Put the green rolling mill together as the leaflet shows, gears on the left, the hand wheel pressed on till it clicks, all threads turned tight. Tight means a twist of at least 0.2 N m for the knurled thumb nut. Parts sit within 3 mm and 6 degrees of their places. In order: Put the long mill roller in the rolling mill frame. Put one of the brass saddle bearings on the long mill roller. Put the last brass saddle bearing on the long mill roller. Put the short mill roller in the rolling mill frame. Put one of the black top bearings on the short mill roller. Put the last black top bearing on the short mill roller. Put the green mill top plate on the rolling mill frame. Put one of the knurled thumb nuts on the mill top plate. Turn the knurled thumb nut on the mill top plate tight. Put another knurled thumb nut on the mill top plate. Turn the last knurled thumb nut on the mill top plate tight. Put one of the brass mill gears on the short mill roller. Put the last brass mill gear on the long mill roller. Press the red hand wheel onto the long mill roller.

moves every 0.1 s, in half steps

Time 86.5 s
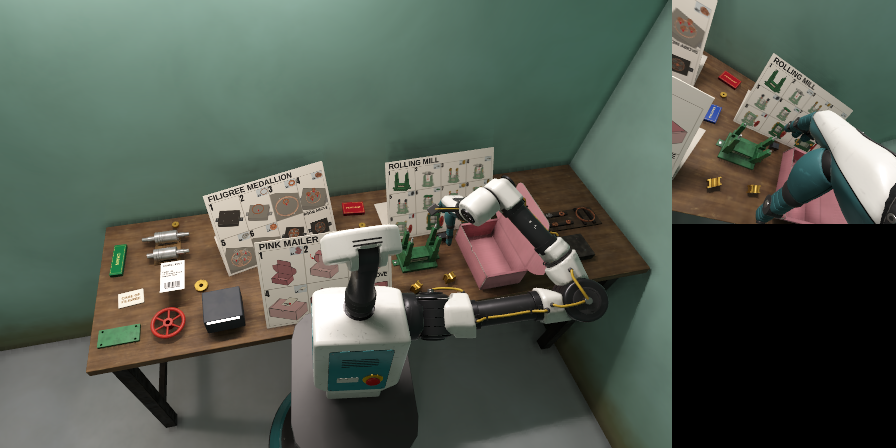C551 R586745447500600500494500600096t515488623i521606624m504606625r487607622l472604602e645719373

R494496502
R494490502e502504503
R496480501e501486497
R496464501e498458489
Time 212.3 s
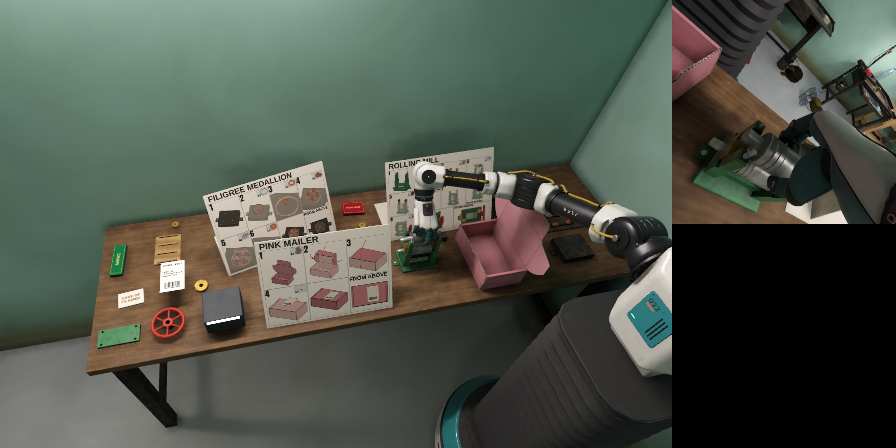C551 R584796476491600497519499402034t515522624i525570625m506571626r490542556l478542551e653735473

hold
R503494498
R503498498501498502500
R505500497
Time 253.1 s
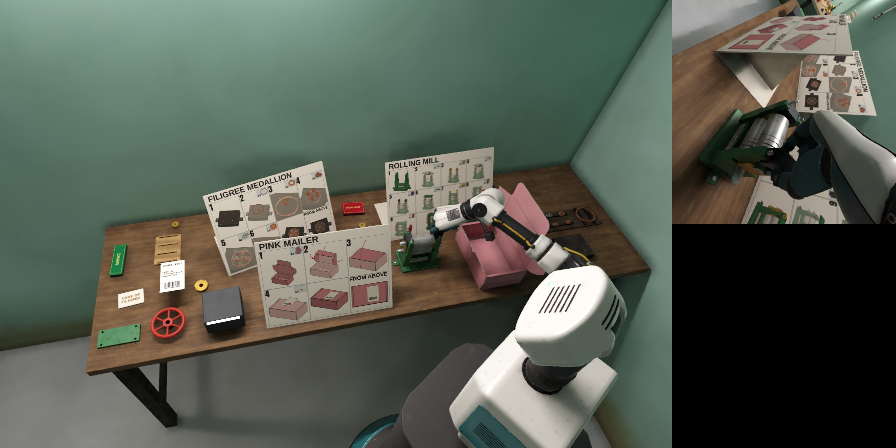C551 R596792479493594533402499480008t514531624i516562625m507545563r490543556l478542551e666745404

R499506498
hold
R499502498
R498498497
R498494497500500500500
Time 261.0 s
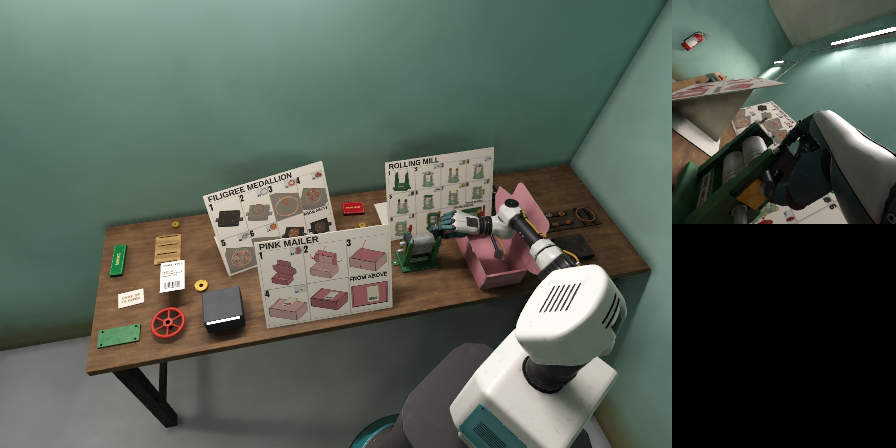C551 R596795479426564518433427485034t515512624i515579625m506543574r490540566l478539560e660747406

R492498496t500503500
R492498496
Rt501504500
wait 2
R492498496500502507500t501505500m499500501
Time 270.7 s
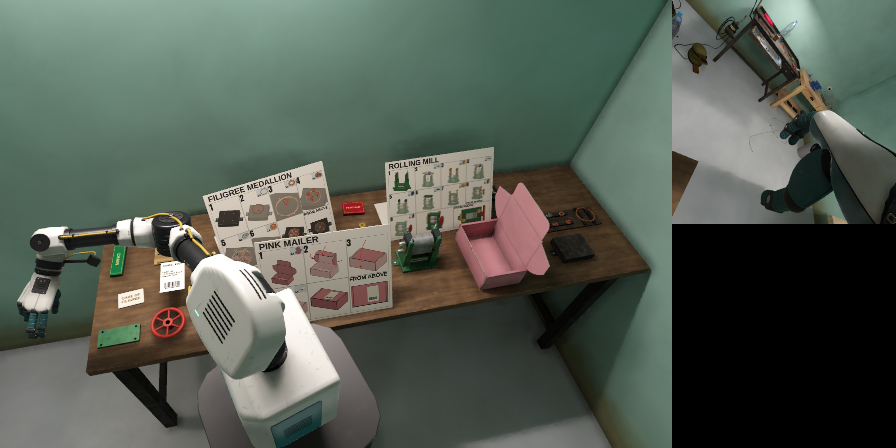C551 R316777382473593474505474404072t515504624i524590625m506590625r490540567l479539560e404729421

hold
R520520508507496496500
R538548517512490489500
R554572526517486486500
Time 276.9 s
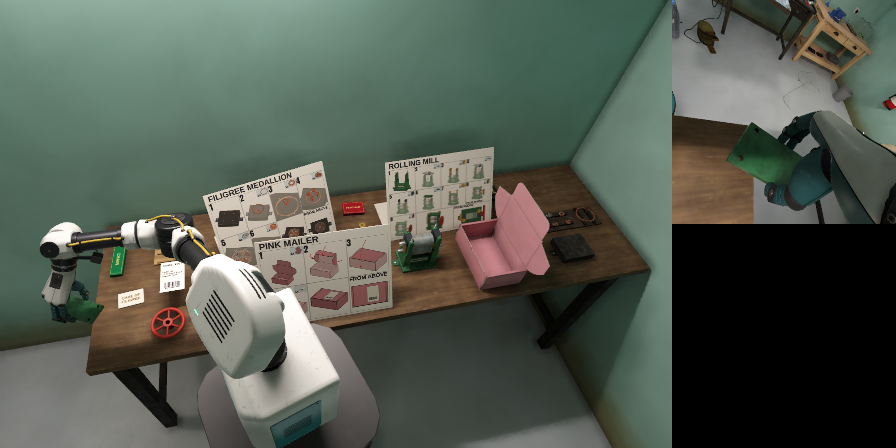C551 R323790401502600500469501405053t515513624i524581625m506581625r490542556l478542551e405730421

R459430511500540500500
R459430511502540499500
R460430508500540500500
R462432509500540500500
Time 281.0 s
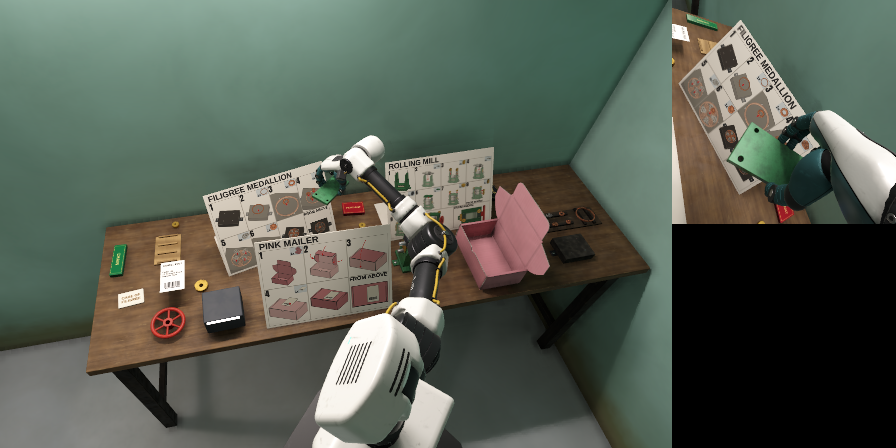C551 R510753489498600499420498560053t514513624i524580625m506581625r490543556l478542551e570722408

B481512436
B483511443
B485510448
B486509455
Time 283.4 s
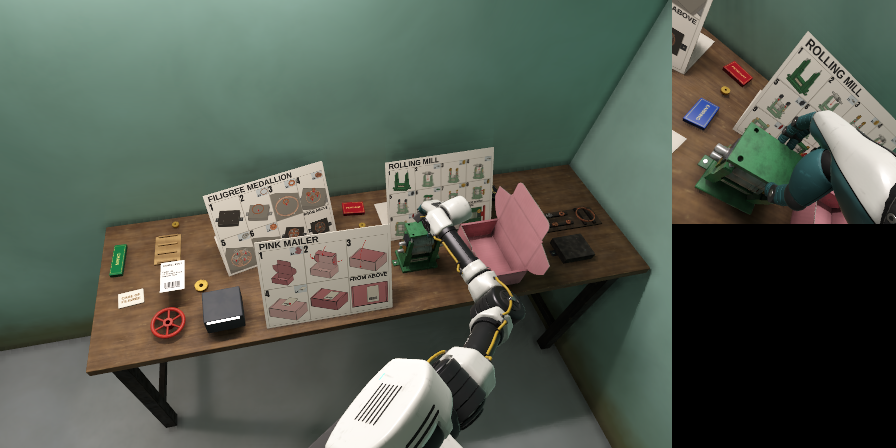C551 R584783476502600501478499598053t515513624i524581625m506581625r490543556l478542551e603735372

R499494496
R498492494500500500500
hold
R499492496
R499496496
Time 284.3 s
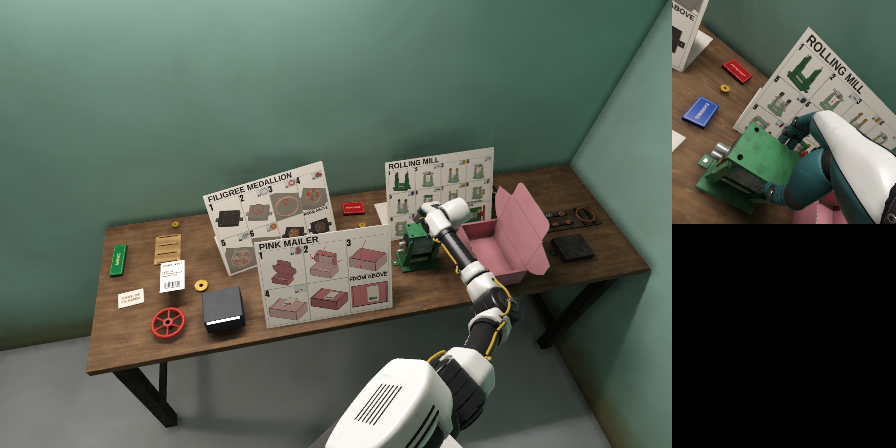C551 R584784476502600501479499598053t516513624i524580625m506580625r490543556l478542551e603736372

hold
Rt500520497
hold
R498492494
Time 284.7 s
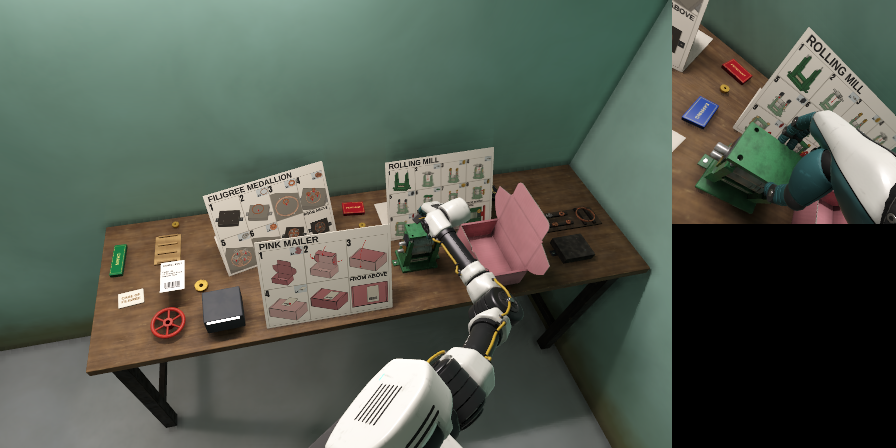C551 R584784476502600501479499598053t515513624i524580625m506580625r490543556l478542551e603736372

hold
R498490494
hold
hold
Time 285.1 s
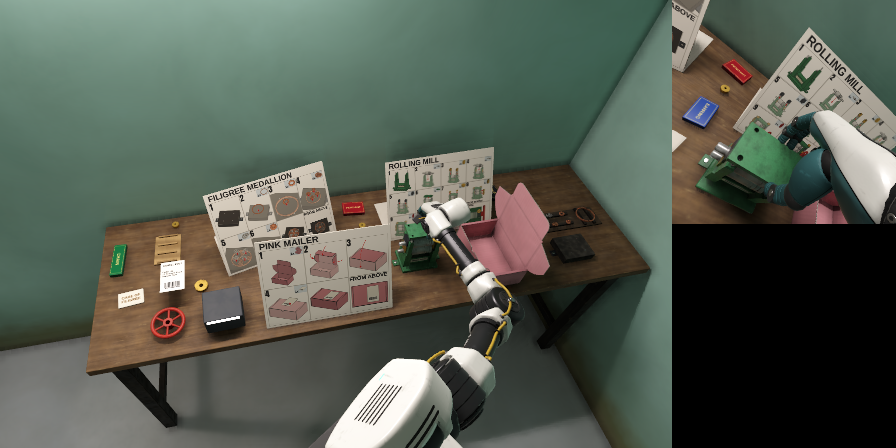C551 R584784476502600501479499598053t515513624i524580625m506580625r490543556l478542551e603735371

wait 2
R501492497501498502500
R501494497501496502500
R502496496
R499498496
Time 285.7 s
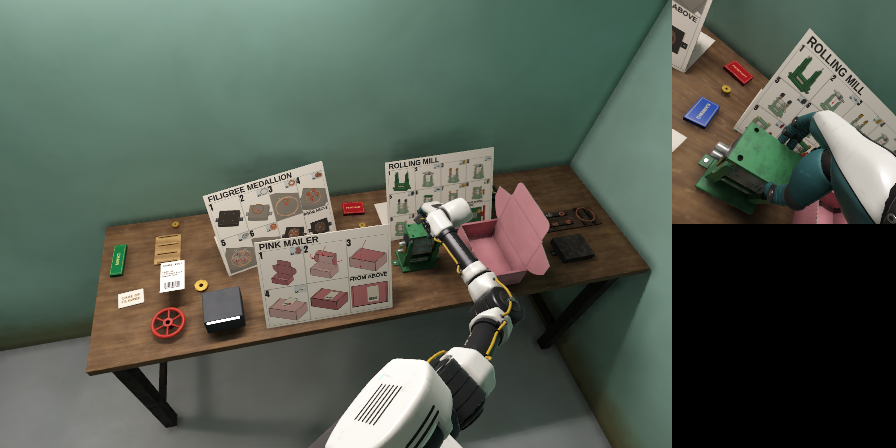C551 R584784476501600501477499597053t515513624i524580625m506580625r490543556l478542551e603735372

R499498496
R499500496
R499502496t500520497
R499504496
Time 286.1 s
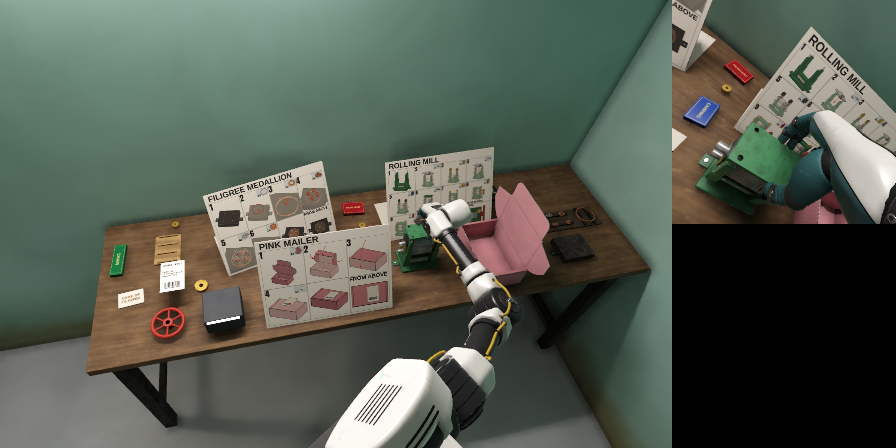C551 R584786476501600502477499597053t515513624i524580625m506580625r490543556l478542551e603736371

R499506496
R499506496
R498506494
R498504494
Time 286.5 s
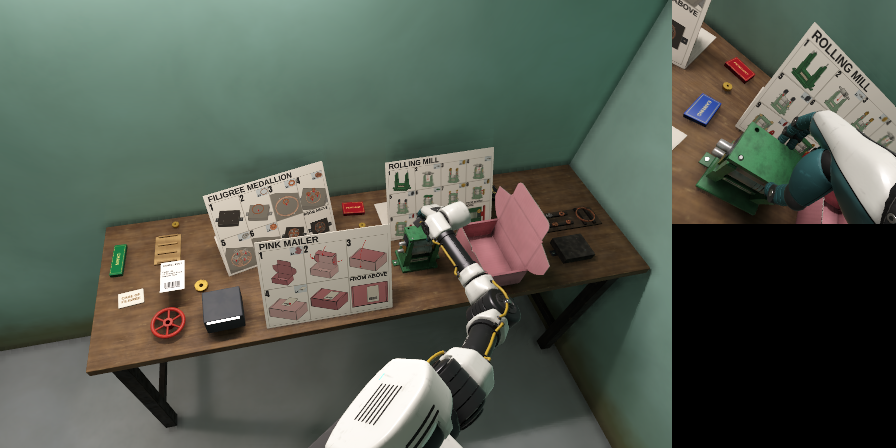C551 R584788476501600501477499597053t515513624i524580625m506580625r490543556l478542551e601737371

R499504496
R499504496
R499502496
hold
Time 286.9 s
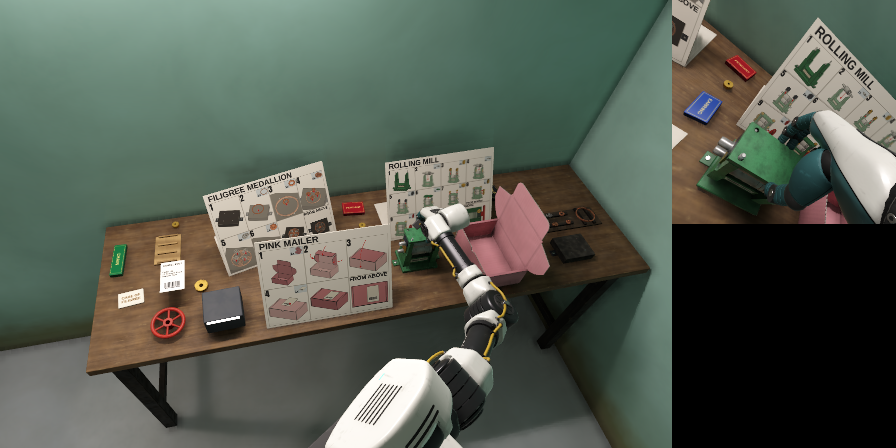C551 R584791476501600501478499597053t515513624i524581625m506580625r490543556l478542551e600739371

hold
R499496496t499515499i499493500m500493499
R499498496t500505500i500498500m500497500
Rt500499500i500501500m500501500
R499494496t500497500i500503500m500503500
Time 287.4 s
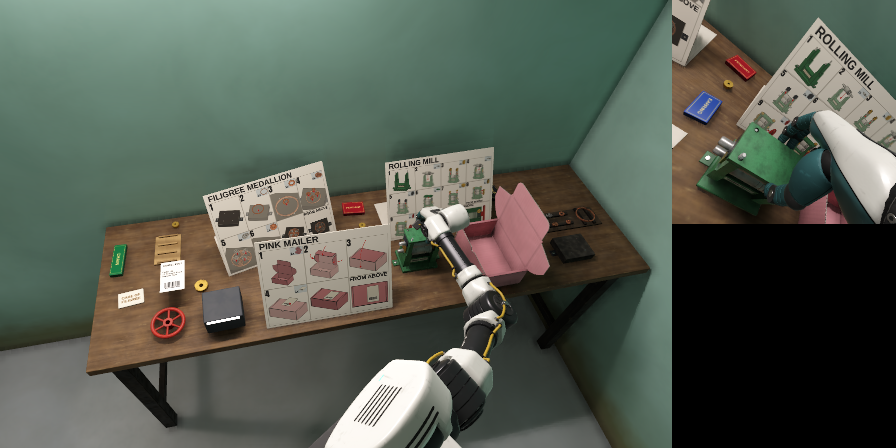C551 R584791476501600502478499597056t515511624i524582625m506582626r490543556l478542551e600739371

R499476496t500495500i500505500m500505500
R499454496t500491500i500509500m500509500r500498504l500499504
R498440497t500494500i500506500m500506500l500499503
R498442494i500503500r500498507l501498506
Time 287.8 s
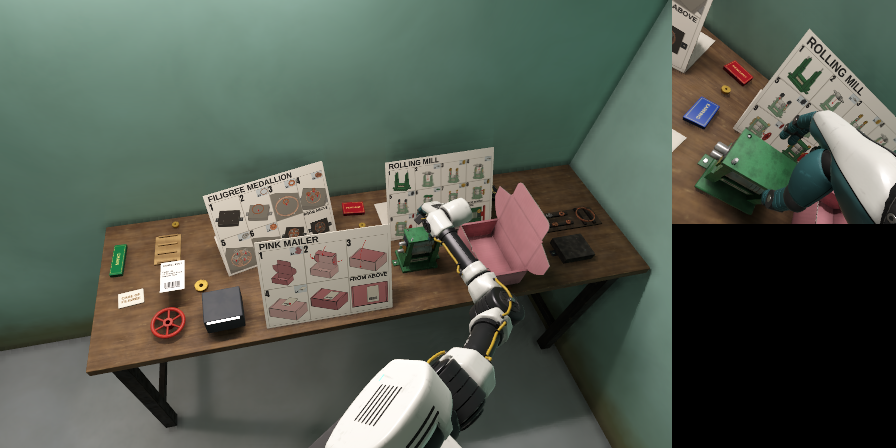C551 R584783476501600502477499597071t515504624i524590626m506590626r490541559l478541554e603735372

R499460496r500500504l500499503
R499480496r500500504l500500503
Rr500500502l500500502
Rt500501500r500500502
Rr500500502
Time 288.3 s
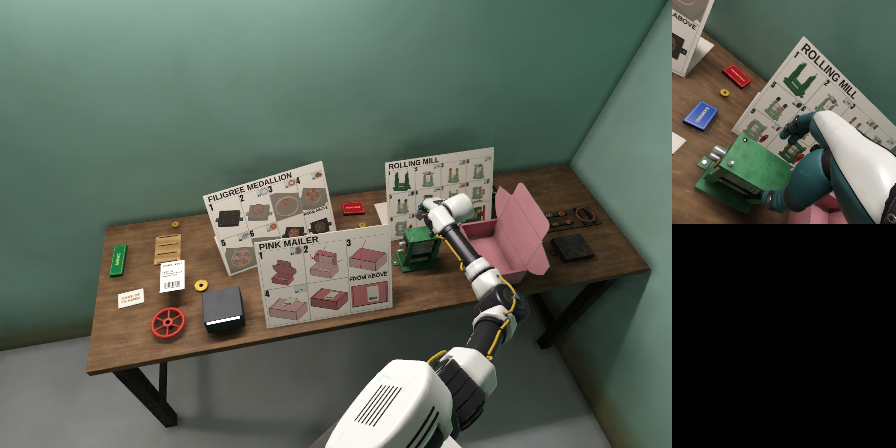C551 R584780476501600502477499597071t515504624i524590626m506590626r490541564l478540558e605732372

Rl501500501
Rr500499501
Rt500498500i499502500m500494498
Rt500493500i496508500m499477490
Rt500488499i493513499m499462473
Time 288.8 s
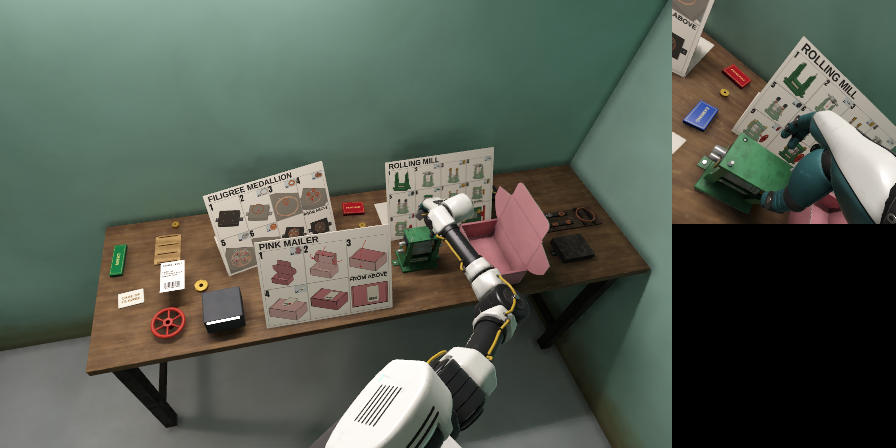C551 R584780476501600502477499597070t515500624i521595626m506574620r490540566l479540559e605732372

Rt500486499i493513498m500462460
Ri496508498m498478462
Rm500491479
Ri498501500m501497493
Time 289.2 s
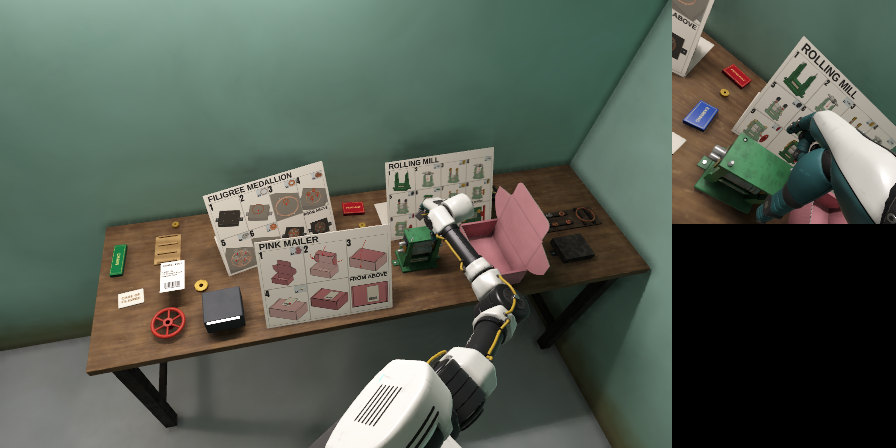C551 R584780476501600502477499597071t515488623i516606624m505544579r490540566l479540559e605732372

Ri499500500m501499495
hold
R498494497500502500500t501510501i500495501
R499484496500512500500t500516501i500488501
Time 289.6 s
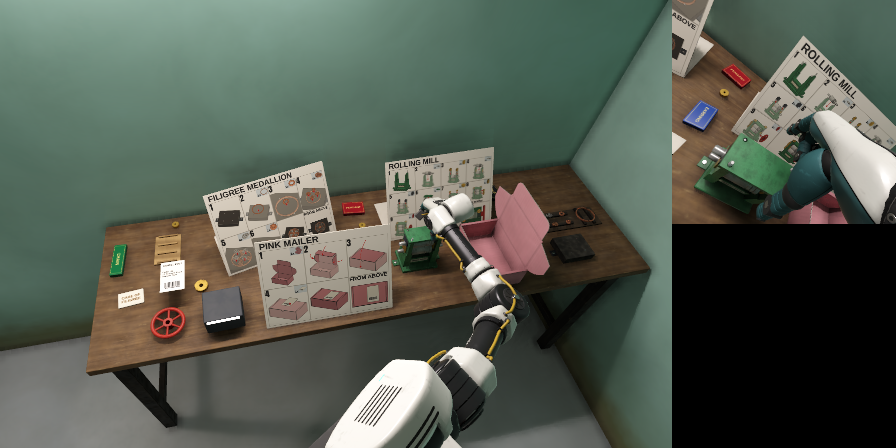C551 R584779476501600501478499598064t515493624i515601625m506543575r490540566l479540559e605732372

R500472493500524500500t500515501i500488501
R502464489500534500500t500512500i500491500
R500460486500540500500t500513500i500490500
R502460484502542499500t500514500i500489500
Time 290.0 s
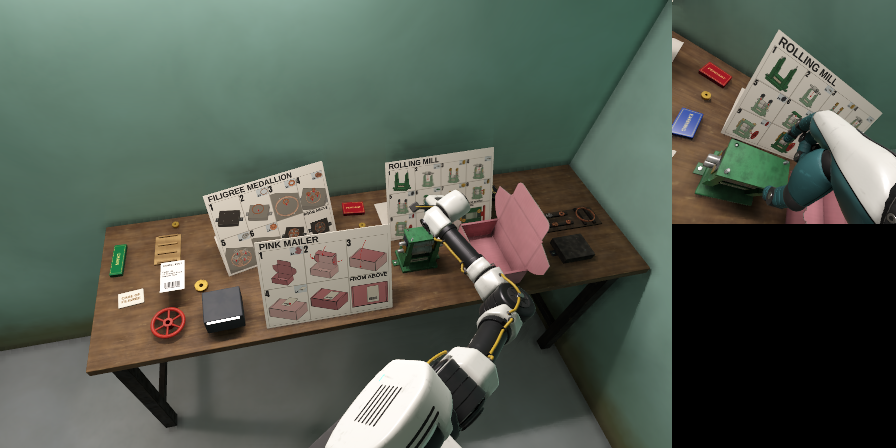C551 R584773474501600501501499600039t515511624i515587626m506543574r490540566l479540559e607730371

R500460483502542499500t500512500i500490500
R502460482502542499500t500508500i500490500
R504460481500542500500t500501500i500494500
R504460481503542501500t500501500i500495500
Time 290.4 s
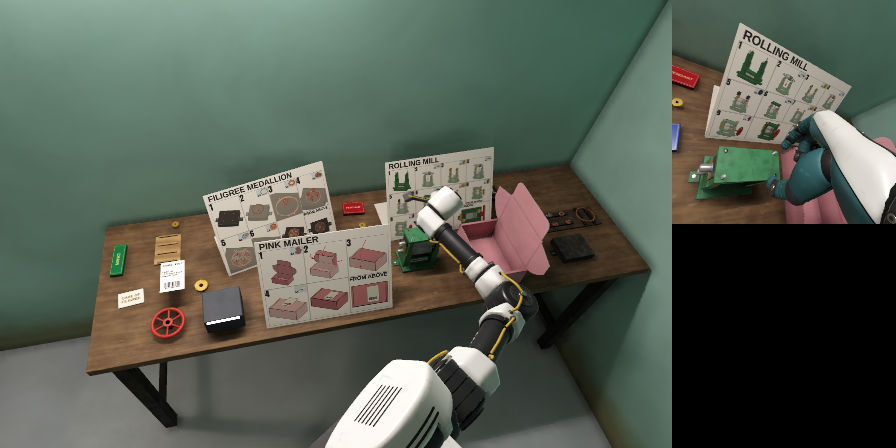C551 R585766472502600502529498596025t515520625i515576626m506543574r490540566l479540559e608728371

R504460478503540501500t500502499i500495499
R503460476503540501500t501516496i501482496m500500498r500500498l500500499
R505460475503542501500t500506499i500493499m500500499r499500500l500499500
R504460473506542501500t501516496i502484496m500500497r500500498l500500498
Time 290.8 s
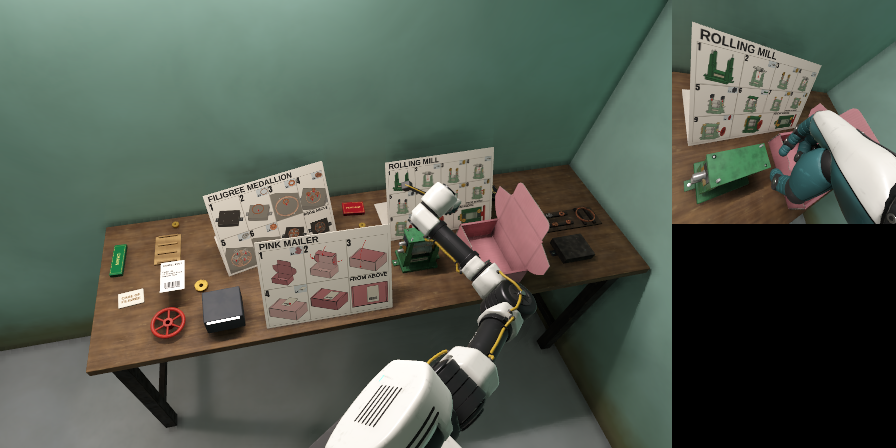C551 R586759468502600504554496584010t515529622i516564624m506543573r490540565l479539559e607728372

R505462472506540501500t499492502i499508502m500500501r500500501l500500501
R506466474506534501500
R504472478503528501500
R503482486t500495501
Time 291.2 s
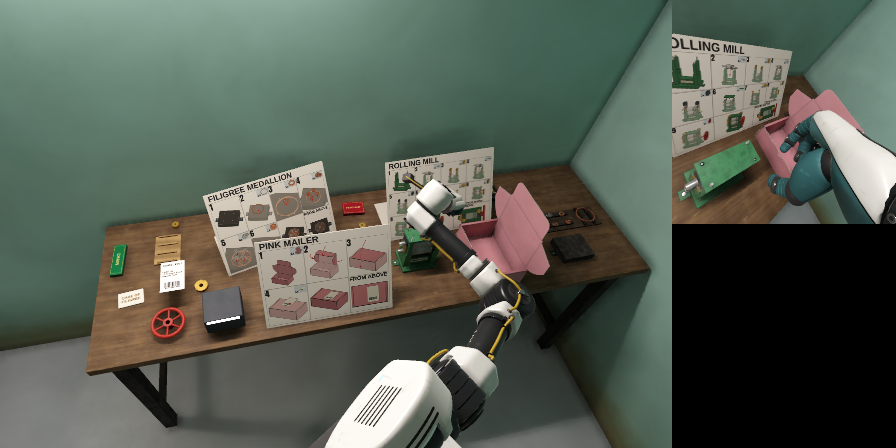C551 R587754464502600507571494570020t514522624i515571625m506543574r490540566l479539559e607727373

R500492493500506500500
R501496497
hold
hold
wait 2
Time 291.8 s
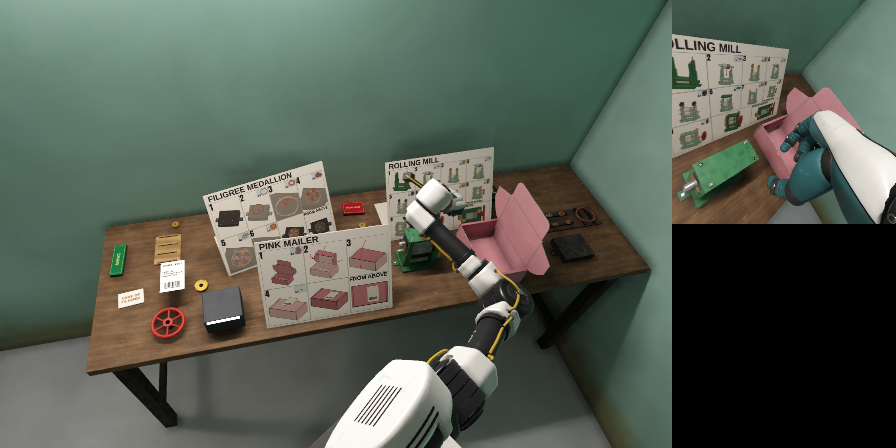C551 R587753464502600507572494569021t515521624i515572625m506543574r490540566l479539559e606728373

R497498499
hold
hold
hold
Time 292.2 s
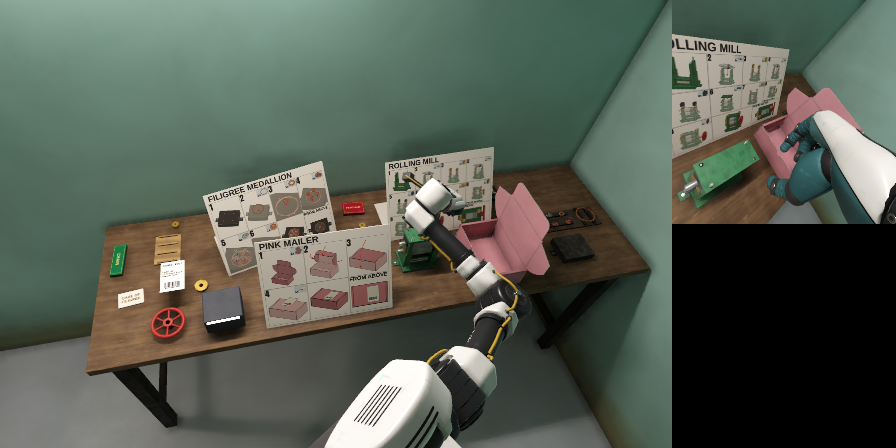C551 R587754464502600507572494569021t515521624i515572625m506543574r490540566l479539559e605729373

hold
B502501502
B506502506
B512503511
B517503515
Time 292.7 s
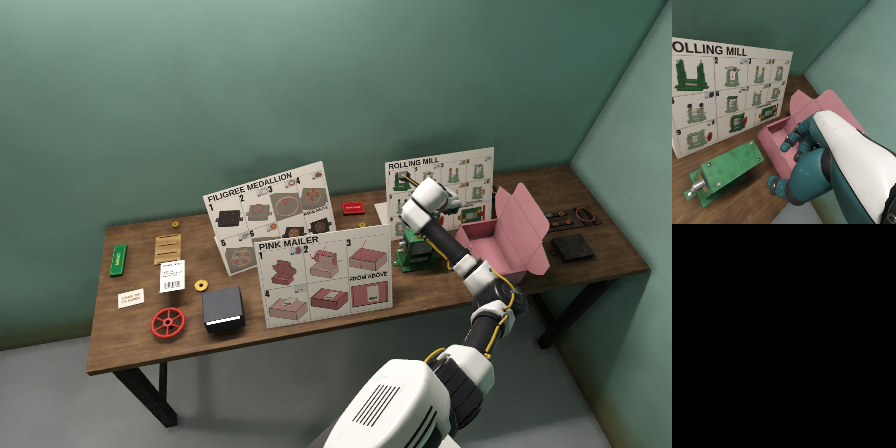C551 R583753466502600507571494571021t515521624i515572625m506543574r490540566l479539559e602729376

B521505519
B525506523
B530508528
B534509531
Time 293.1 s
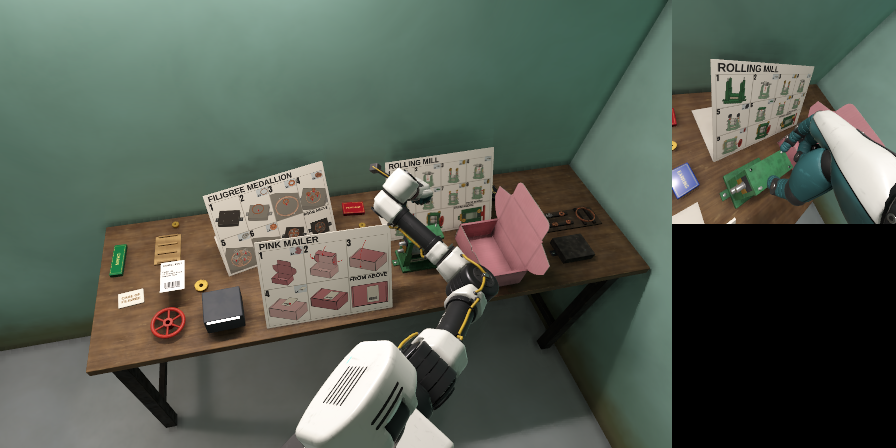C551 R561754475501600507566494575021t515521624i515572625m506543574r490540566l479539559e586729386

B537510535
B540511538
B543512541
B547512543
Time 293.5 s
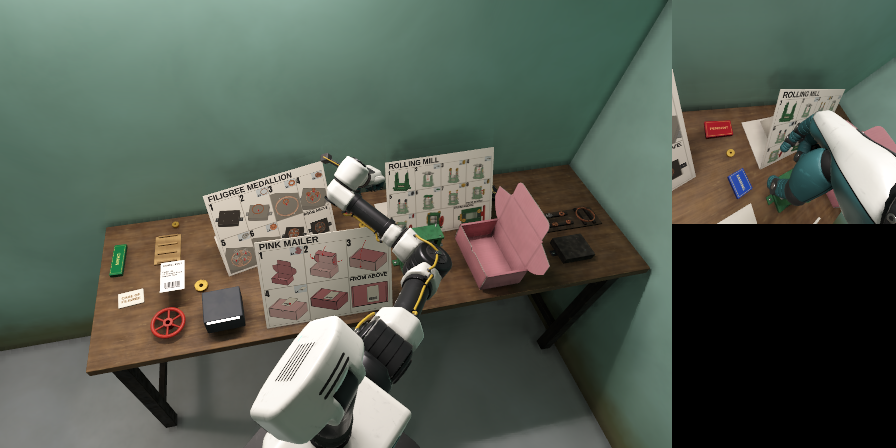C551 R525754487501600507557494582021t515521624i515572625m506543574r490540566l479539559e559729402

B549513545
B550514547
B552515549
B553515550
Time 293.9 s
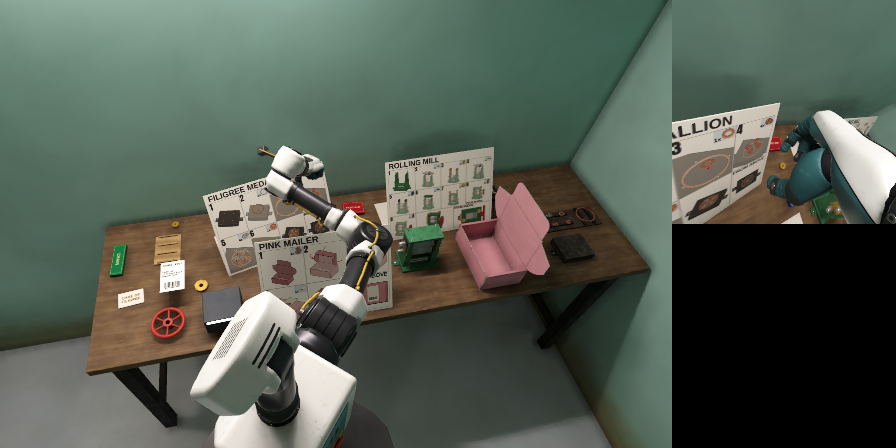C551 R478754497500600507545494589021t515521624i515572625m506543574r490540566l479539559e524729417

B553515550
B553515550
B553514550
B552514549
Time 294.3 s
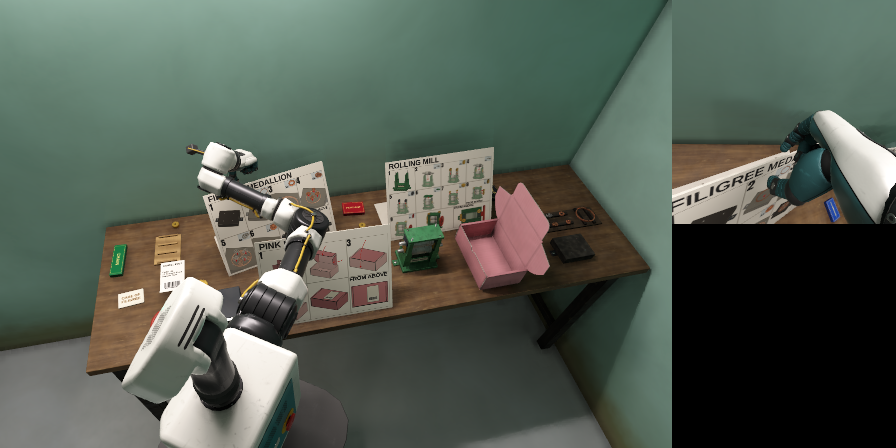C551 R426754500499600507532494595021t515521624i515572625m506543574r490540566l479539559e484729427

B551514548
B549514546
B548513544
B546512543
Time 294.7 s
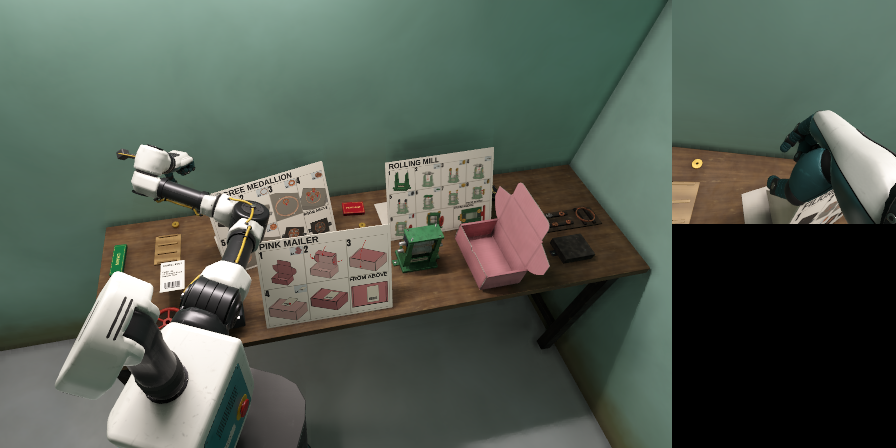C551 R379754495498600507519494598021t515521624i515572625m506543574r490540566l479539559e446729431

B543512540
B539511537
B536510534
B532508530
